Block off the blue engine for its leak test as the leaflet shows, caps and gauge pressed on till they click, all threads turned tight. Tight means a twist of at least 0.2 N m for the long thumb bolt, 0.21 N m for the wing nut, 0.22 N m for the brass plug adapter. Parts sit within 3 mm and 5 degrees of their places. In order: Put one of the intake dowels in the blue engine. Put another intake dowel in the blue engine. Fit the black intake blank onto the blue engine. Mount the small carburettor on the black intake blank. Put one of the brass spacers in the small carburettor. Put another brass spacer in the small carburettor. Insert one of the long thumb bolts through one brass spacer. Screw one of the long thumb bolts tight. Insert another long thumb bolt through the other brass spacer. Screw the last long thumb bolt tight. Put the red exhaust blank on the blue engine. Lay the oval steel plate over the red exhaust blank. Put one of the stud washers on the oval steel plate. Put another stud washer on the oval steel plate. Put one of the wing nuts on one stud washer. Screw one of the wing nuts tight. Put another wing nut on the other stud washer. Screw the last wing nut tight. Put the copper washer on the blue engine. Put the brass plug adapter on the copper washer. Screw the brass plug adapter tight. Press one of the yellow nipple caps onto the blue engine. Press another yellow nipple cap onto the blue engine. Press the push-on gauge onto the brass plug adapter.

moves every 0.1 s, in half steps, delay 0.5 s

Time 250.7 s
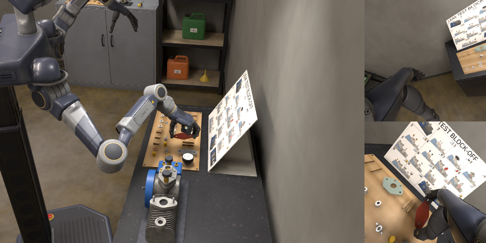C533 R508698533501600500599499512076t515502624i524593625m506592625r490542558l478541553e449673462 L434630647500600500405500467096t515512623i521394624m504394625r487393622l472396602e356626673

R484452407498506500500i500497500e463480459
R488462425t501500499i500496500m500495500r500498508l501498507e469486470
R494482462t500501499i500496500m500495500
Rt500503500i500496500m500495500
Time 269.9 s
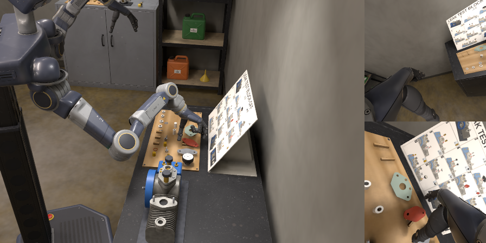C533 R518709545502596473596506528094t515493624i524601625m506602625r490540567l478539560e455677482 L434630647500600500405500467096t515512623i521394624m504394625r487393622l472396602e356626673

R498498498509536496500
R497500497509536496500
R497500497509536496500
R498500498509534496500
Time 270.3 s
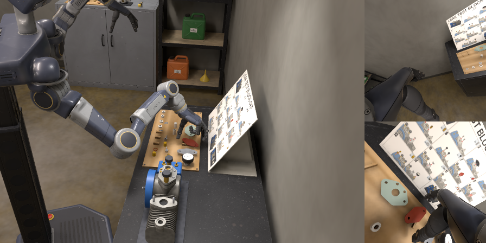C533 R517709545496598481600504501094t515493624i524601625m506602625r490540567l478539560e456678486 L434630647500600500406500467096t515512623i521394624m504394625r487393622l472396602e356626673

R497502497509534494500
R495502497507536494500e502498518
R497502497507536494500
R498502498507534492500
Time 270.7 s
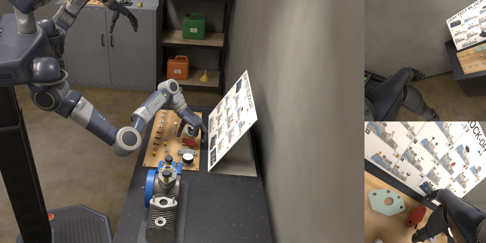C533 R517709545495599489597502475094t515493624i524601625m506602625r490540567l478539560e456679490 L434630647500600500405500467096t515512623i521394624m504394625r487393622l472396602e356626673

R498504498505528495500
R498502498
hold
hold
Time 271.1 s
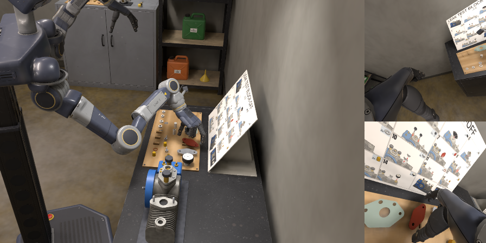C533 R517710545497600497587501450094t515493624i524601625m506602625r490540567l478539560e456679494 L434630647500600500405500467096t515512623i521394624m504394625r487393622l472396602e356626673

R498512498500502500500
R498526498500504500500
R498524498500504500500
R500514498500504500500
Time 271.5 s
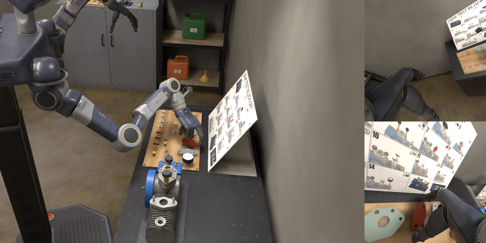C533 R517710545500600500578500437094t515493624i524601625m506602625r490540567l478539560e456680497 L434630647500600500405500467096t515512623i521394624m504394625r487393622l472396602e356626673

R500506498
hold
hold
hold
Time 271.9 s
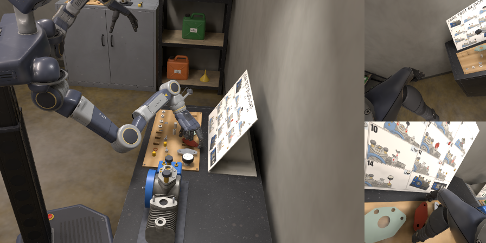C533 R517714545499600500577500436094t515493624i524601625m506602625r490540567l478539560e455681498 L434630647500600500405500467096t515512623i521394624m504394625r487393622l472396602e356626673

Rt500506500i500495500m500495500
hold
Rt500505500i500496500m500495500
Rt500505500i500496500m500495500
Rt500505500i500495500m500495500
Rt500505500m500495500
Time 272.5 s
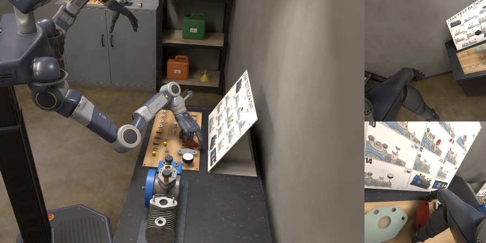C533 R517715545499600500576500435094t515493624i524601625m506602625r490540567l478539560e454681498 L434630647500600500405500467096t515512623i521394624m504394625r487393622l472396602e356626673

Rt499500500i500501500m501500500
Rt500505501i499498501m500499500r500500499l500500499
Rt500508501i499497501m500498500r500500497l501500497
Rt501508501m500497500
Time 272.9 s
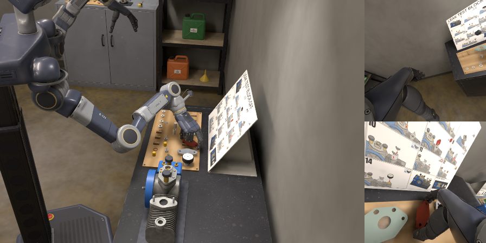C533 R517715545499600500576500435080t515500624i524595625m506595625r490540567l478539560e454681498 L434630647500600500405500467096t515512623i521394624m504394625r487393622l472396602e356626673

Ri500496500r500500497l501500497
Rr500500497l500500498
Rm500497500r500500497l500500498
Rr500500497l500500498
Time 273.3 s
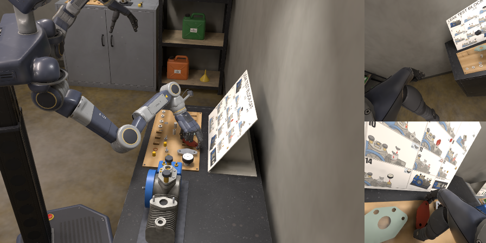C533 R517715545499600500576500435078t515501624i524594626m506594625r490540566l478539559e454681498 L434630647500600500405500467096t515512623i521394624m504394625r487393622l472396602e356626673

hold
R498494498
R498484498r500501499l500501499
R496468489502498498500
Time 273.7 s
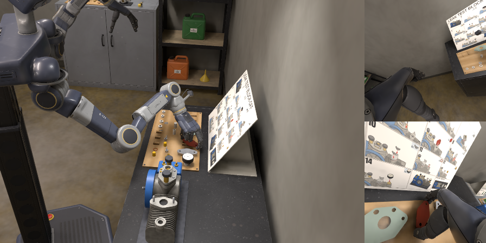C533 R517715545499600500576500435076t515502625i524594626m506593625r490540562l479539556e454681498 L434630647500600500405500467096t515512623i521394624m504394625r487393622l472396602e356626673

R492454473502490500500
R489446451500484500500r499501499l500501499e502492451
R485438430500480500500
R482436416500480500500
R481440412500482500500
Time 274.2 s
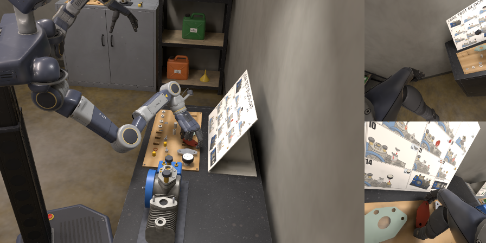C533 R517714545500600500576500435076t515502625i524594625m506593625r490540560l479540554e455681498 L434630647500600500405500467096t515512623i521394624m504394625r487393622l472396602e356626673

R481444412500482500500
R481446410498482502500e479492431
R480446408498482502500e477488431
R480448406500484500500e472490435
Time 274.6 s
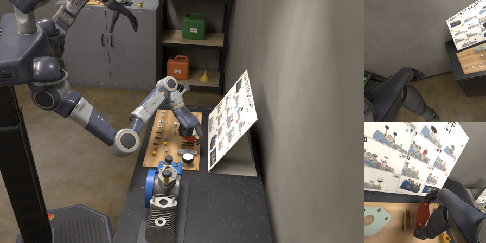C533 R515702536500600500582500443076t515502625i524593625m506593625r490541558l478541553e454680488 L434630647500600500405500467096t515512623i521394624m504394625r487393622l472396602e356626673

R478450407500484500500e468492439
R478452407500484500500e467490444
R479454404500486500500e466488446
R479456404500486500500
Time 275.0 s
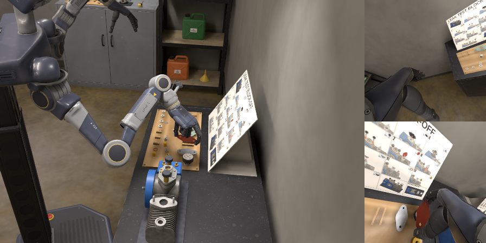C533 R511690517500600500589500455076t515502625i524593625m506593625r490542558l478541553e450680473 L434630647500600500405500467096t515512623i521394624m504394625r487393622l472396602e356626673

R479460404500486502500
R479462402500488502500
R478466400498490500500
R477470401498490500500e459486460
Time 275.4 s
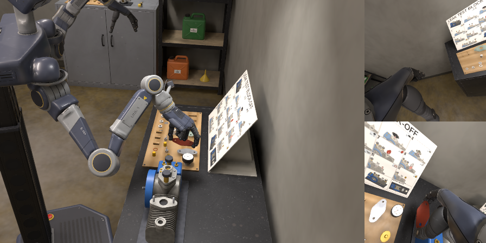C533 R507679496500600500594500467076t515502625i524593625m506593625r490542558l478541553e442678459 L434630647500600500405500467096t515512623i521394624m504394625r487393622l472396602e356626673

R476474399500490500500
R476480397500490500500
R478492396500492500500
R478506398500494498500
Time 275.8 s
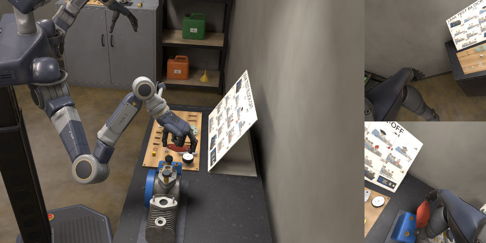C533 R502670475499600500597501476076t515502625i524593625m506593625r490542558l478541553e434676449 L434630647500600500405500467096t515512623i521394624m504394625r487393622l472396602e356626673

R479530410500492498500
R482558426500492500500e453530500
R488564452500494500500
R493552477
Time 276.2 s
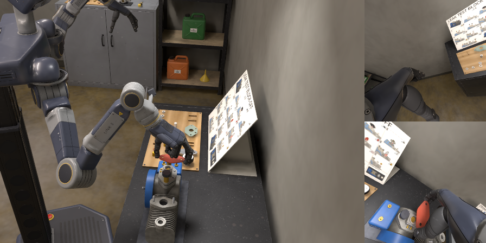C533 R497665453499600500599501484076t515502625i524593625m506593625r490542558l478541553e426673441 L434630647500600500405500467096t515512623i521394624m504394625r487393622l472396602e356626673

R497532495
hold
hold
hold
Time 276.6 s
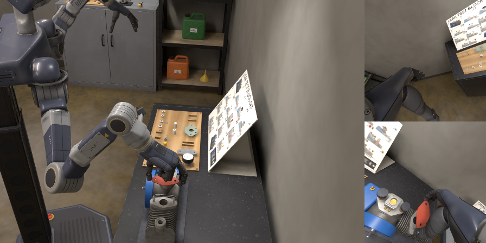C533 R494671434500600500600500490076t515502625i524593625m506593625r490542558l478541553e416677439 L434630647500600500405500467096t515512623i521394624m504394625r487393622l472396602e356626673

hold
hold
hold
R498498502
